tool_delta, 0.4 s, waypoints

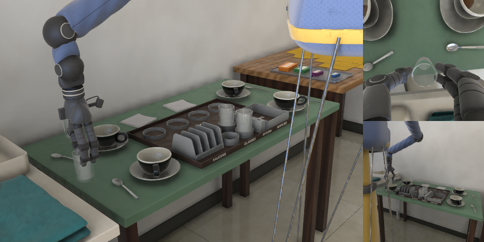R -317 534 1120, 1 100 1, 55 0 -83, 51, tips 0 -37 176, 15 36 178, -15 38 178. Base. Camera 618, -2 37 93, 100 5 0

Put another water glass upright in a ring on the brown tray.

R504501483500500500483t500510498i500493499m500490498 B500500500
